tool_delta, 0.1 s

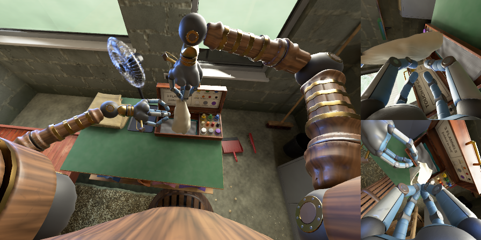R 12 485 442, -9 100 1, 99 8 11, 0, tips 0 -10 179, 8 1 179, -1 10 180, -13 0 179. L -79 642 448, 89 41 20, -12 64 -76, 30, tips 0 26 177, 24 0 176, 0 -24 177, -23 0 177. Camera 1709, 0 85 53, 100 0 0

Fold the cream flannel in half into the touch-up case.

R500500500500500500499t500525483i465499473m501463472r536501474 L499495514497502502506t500502502i503500503m500496502r495500503
